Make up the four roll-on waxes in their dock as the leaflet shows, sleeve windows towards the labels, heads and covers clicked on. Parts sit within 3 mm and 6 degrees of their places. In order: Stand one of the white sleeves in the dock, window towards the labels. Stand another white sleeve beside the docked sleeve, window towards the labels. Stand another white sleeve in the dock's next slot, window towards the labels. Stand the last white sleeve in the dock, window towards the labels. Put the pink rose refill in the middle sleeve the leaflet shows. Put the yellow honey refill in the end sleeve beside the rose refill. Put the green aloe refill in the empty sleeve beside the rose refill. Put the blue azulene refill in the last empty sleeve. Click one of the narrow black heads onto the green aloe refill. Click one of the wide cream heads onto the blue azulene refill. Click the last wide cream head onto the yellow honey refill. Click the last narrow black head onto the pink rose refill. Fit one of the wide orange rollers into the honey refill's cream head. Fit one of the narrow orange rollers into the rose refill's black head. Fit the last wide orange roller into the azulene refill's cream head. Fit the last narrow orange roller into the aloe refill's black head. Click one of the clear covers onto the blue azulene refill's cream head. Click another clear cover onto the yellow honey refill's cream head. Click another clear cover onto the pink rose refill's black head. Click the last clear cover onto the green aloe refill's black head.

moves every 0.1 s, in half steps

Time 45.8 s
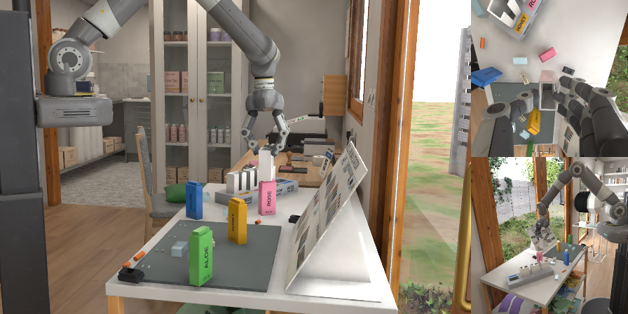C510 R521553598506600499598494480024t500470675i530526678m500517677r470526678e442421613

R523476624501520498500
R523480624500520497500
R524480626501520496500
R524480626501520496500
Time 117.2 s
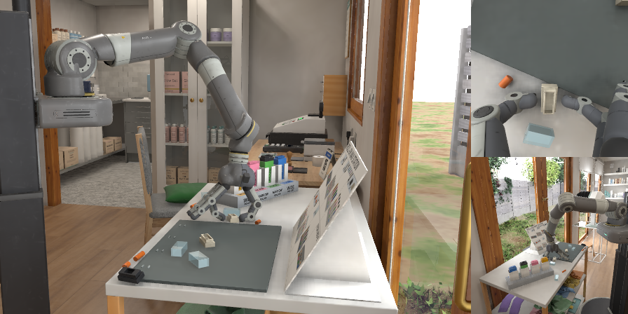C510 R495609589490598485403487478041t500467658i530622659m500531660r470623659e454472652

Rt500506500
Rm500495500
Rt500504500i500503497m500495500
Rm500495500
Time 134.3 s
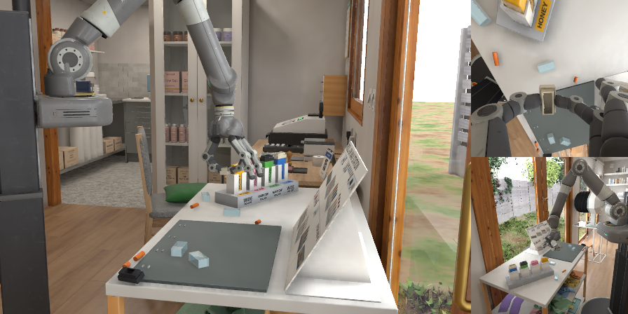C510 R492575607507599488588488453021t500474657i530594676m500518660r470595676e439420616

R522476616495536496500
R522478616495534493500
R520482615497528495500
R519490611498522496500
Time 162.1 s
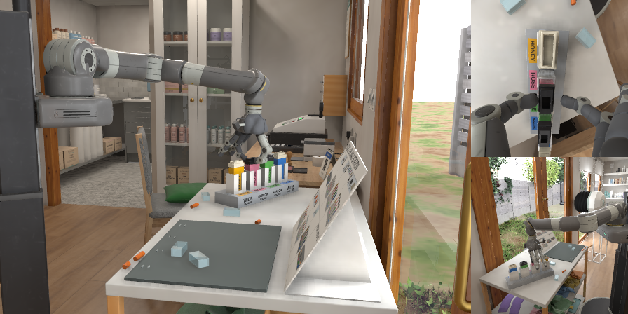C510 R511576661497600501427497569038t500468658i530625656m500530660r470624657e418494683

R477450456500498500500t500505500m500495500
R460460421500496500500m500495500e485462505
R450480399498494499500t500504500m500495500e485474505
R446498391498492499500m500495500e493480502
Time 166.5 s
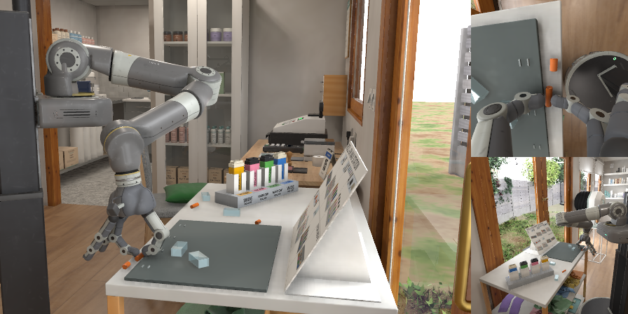C510 R440609518514599495405515528008t500481658i530625657m500512660r470624657e472509605

Rm500498500
Rt500502499i500498501m500497498r500498502
Rt500504499i500494505m500496497r500493506
Ri500493506r500493506
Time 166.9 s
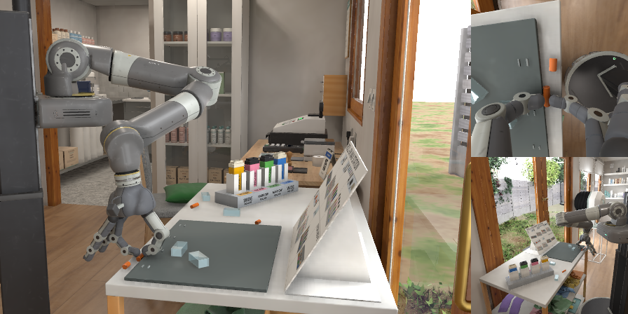C510 R440609518514599495405515528006t500480657i530622659m500509660r470623659e472510605

Ri500492506r500492506
Ri500492506r500492506
Ri500492506r500492506
Ri500492505r500492505
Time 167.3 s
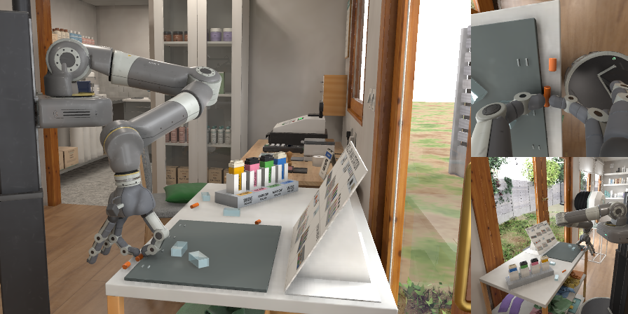C510 R440609518514599495405515528005t500481657i530613666m500509659r470613666e472510605

Ri500492505r500492505
Ri500493504r500493504
Ri500493504r500492504
R499496502
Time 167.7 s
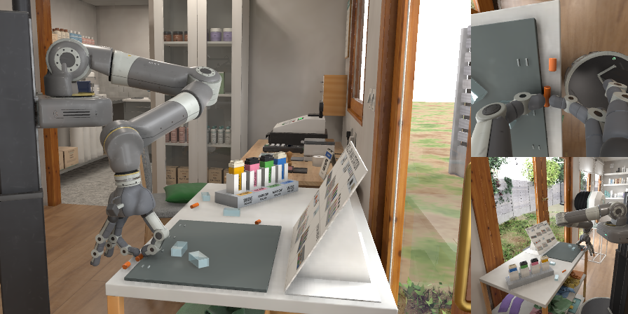C510 R440609518514599495405515528005t500481657i530604671m500509659r470604672e472510605

R499488502
R502476501
R507466504e502478510
R525464514e499476528
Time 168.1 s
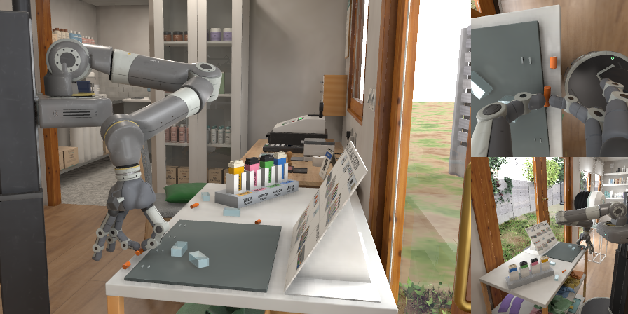C510 R440604518514599495405514528005t500481658i530601673m500509659r470600673e473506606

R537468524t500504498i500499501m500496498e496476541
R539472525
R531476519
R518486510
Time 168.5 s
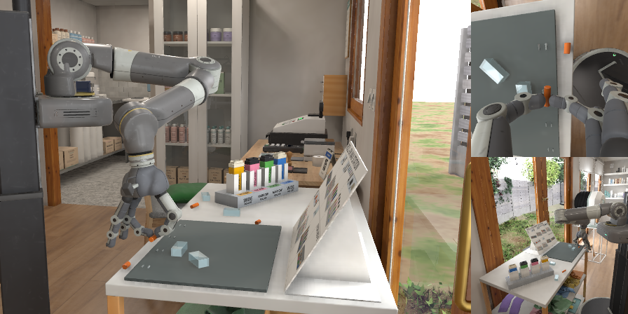C510 R448598523513599495405514528005t500481658i530601674m500509660r470600673e472501615

hold
hold
hold
R507488516500496500500
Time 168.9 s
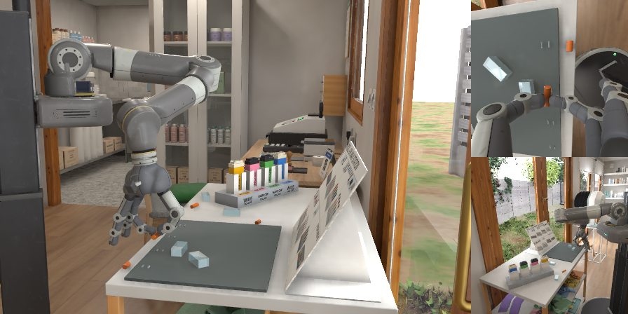C510 R448597524513599495405514528005t500481658i530600674m500509660r470600673e472500616

R516474537500492500500
R526468559499482502500
R531470574499472502500e473472590
R533472581496458502500
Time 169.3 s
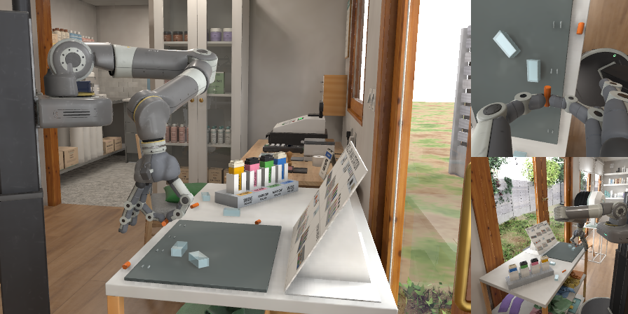C510 R454591536513599496402514515005t500481658i530600674m500509660r470600673e468494630

R535472582496446502500
R535474585496440502500
R535476582495438503500
R536478584495438503500
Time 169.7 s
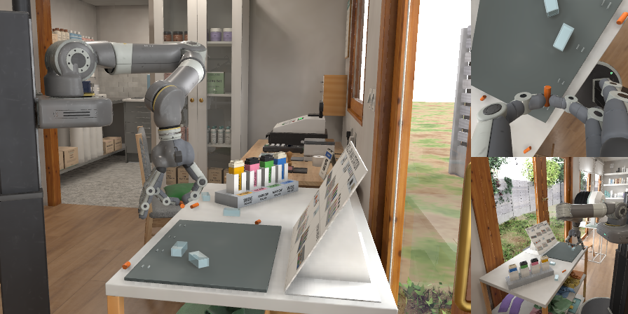C510 R461585554513599497405512470005t500481658i530600674m500509660r470600673e457487650

R536478584496438502500e441472576
R536478584496438502500
R534478584494436500500
R535478585496436499500
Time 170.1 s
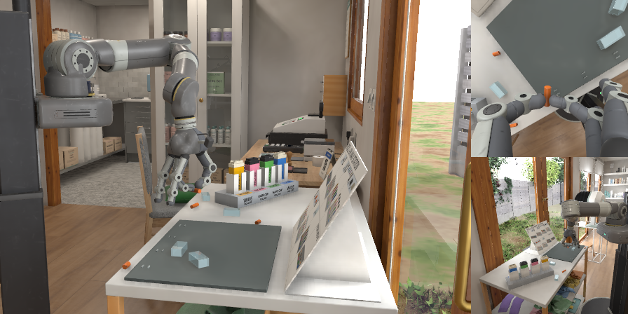C510 R469580573513599499430508429005t500481658i530600674m500509660r470600673e443480666

R535480585496438502500
R536480584496438502500e438474545
R536480584496438499500
R536480584496436499500
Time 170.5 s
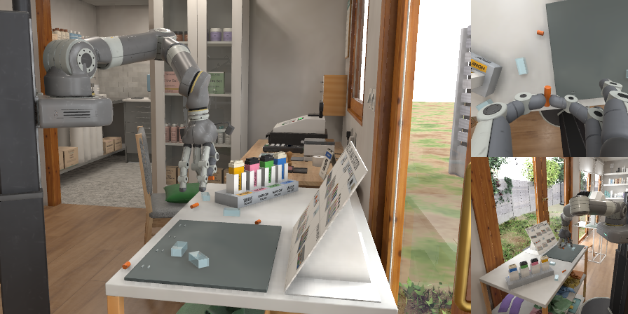C510 R477576592513599501472504404005t500481658i530600674m500509660r470600673e429474675

R534480584494436500500
R536480584496438499500
R535482585496438499500e457480516
R535482585496438499500
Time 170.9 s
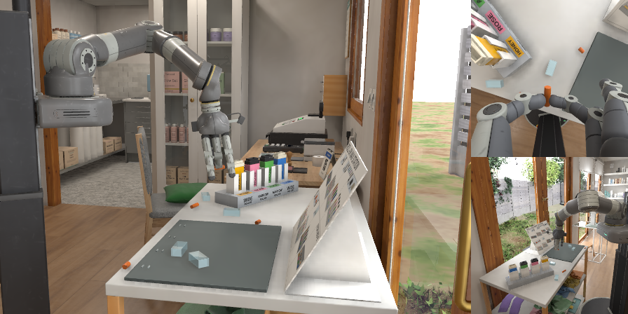C510 R485572610512599502520500402005t500481658i530600674m500509660r470600673e418468680

R535482585496440499500
R535484585497442497500
R535484585497446497500
R536486584497458497500e479498506
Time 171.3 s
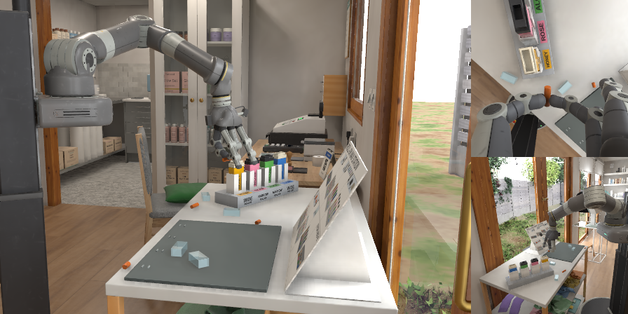C510 R493568629512599504561496421005t500481658i530600674m500509660r470600673e411463682

R535492582498470499500
R527500567500484500500
R519506548500494500500
R512506523
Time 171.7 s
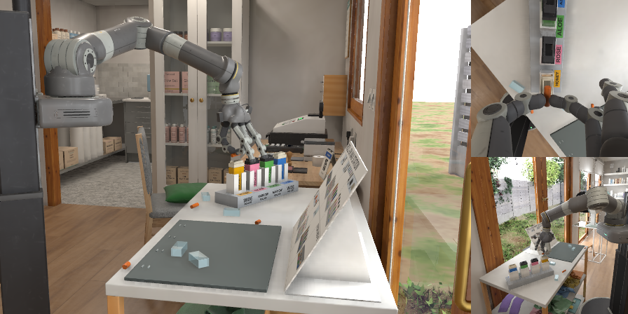C510 R499567644511599504572495431005t500481658i530600674m500509660r470600673e408465683

hold
hold
hold
hold
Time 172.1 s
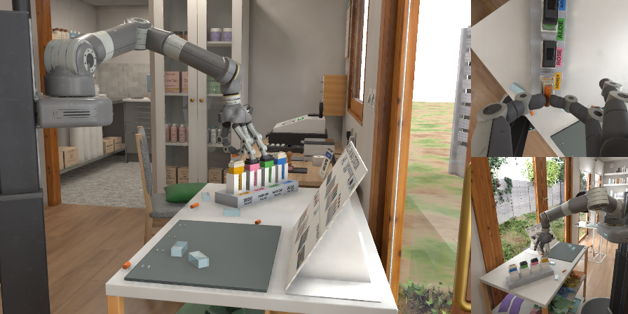C510 R499568645512599505572495431005t500481658i530600674m500509660r470600673e408465683

hold
R500506497500498500500
R500512494
R498514496501498498500
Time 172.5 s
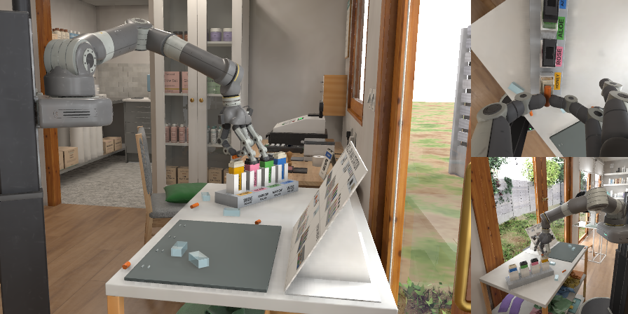C510 R499569644512599505573495431005t500481658i530600674m500509660r470600673e409466683

R498512499
R497508497500500500500
R497506497
R498504499497500503500t500504498i500500499m500496499
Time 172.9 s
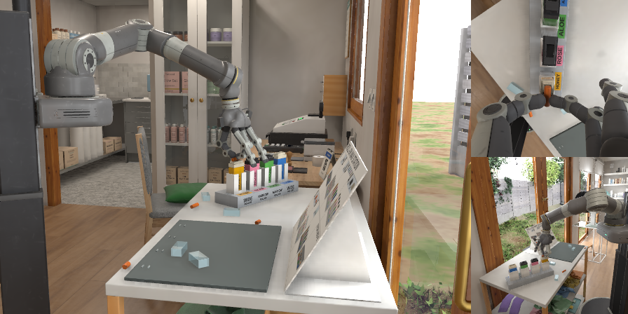C510 R499571644512599505573495432005t500481658i530600674m500509660r470600673e409466683

R498502499493500505500
R501502498489500509500
R503502503487500512500
R503502503489500509500t500504498m500494497
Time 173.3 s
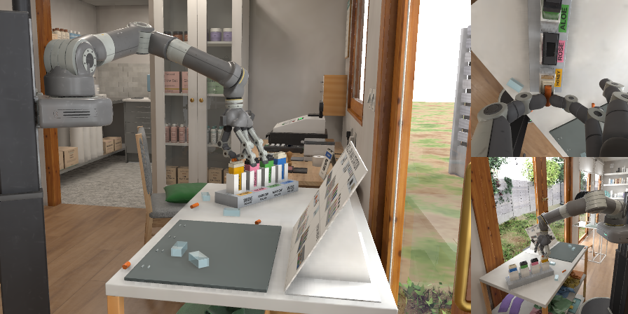C510 R499572644505600497573495432005t500482657i530600673m500510661r470600673e410469683

hold
hold
hold
Rt500503499m500496498
Rt500501499m500498499
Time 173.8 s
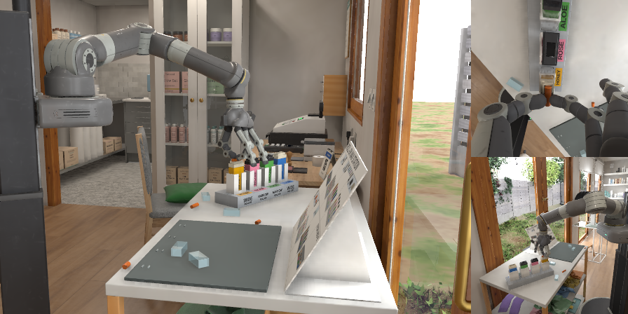C510 R499572644504600496573494432005t500482657i530600673m500510661r470600673e411470684

R500498500t500499500m500501500
Rt500497500m500502500
Rt500496500m500504500
Rt500494500i500510494m500510499r500510494
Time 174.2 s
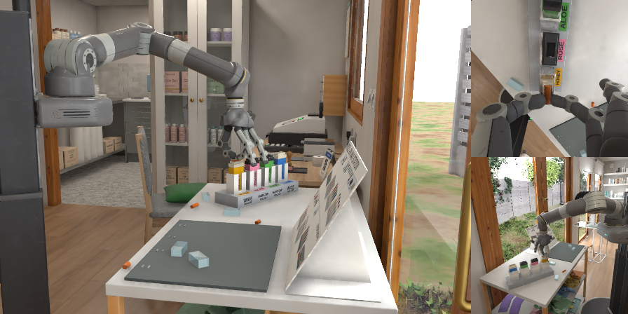C510 R499572644504600496573494432008t500480657i530600673m500512661r470600673e411469684

Rt500497500i500514491r500514491
Rt500499500i500515491m500506499r500515491
Ri500511493r500511493
Rt500501501i500509494r500508494
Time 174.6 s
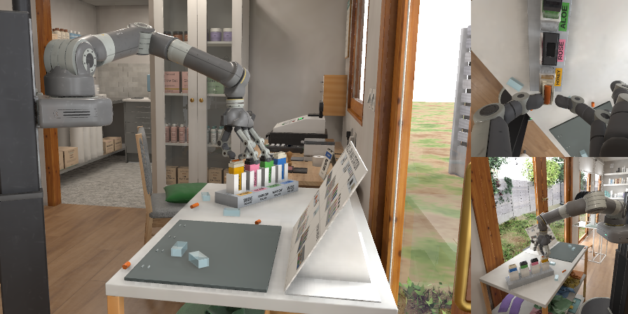C510 R499572644504600496573494432019t500478657i530616664m500520660r470616664e411469684

Rt500499501i500508494m500502500r500508494
R500498500i500506495r500507495
R500494500
R500488500t500499500i500501499r500501499
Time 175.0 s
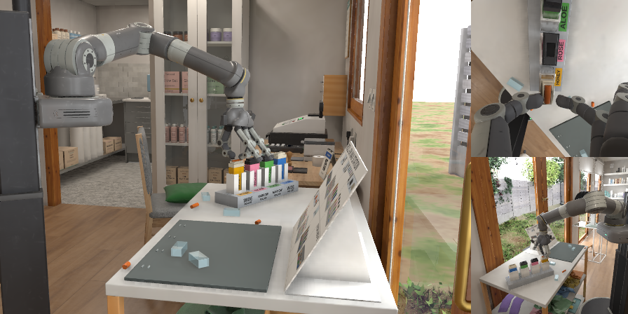C510 R499571644504600496573494432021t500477658i530623659m500521660r470625657e410469683

R498484499i500503497
R498488499r500502498
hold
hold
